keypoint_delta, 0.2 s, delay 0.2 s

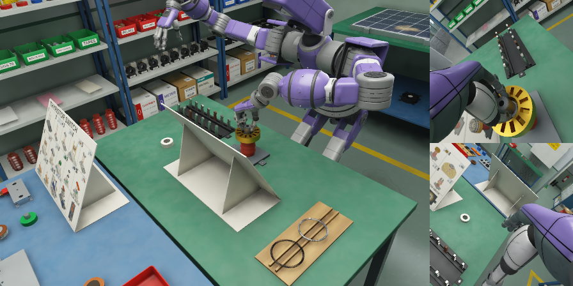R -218 457 1393, 0 100 0, -58 0 -81, 96, tips 15 -12 123, 21 106 124, 4 106 125, -13 107 122. L 72 663 1021, -1 100 -2, 76 0 -65, 19, tips 16 -29 125, 24 -64 125, 6 -62 125, -10 -43 56. Base. Camera 794, -4 58 81, 100 7 0

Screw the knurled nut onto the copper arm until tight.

R500500500 L500500500470500503529500500t500481494i499508498m500507497r500500501 B500500500
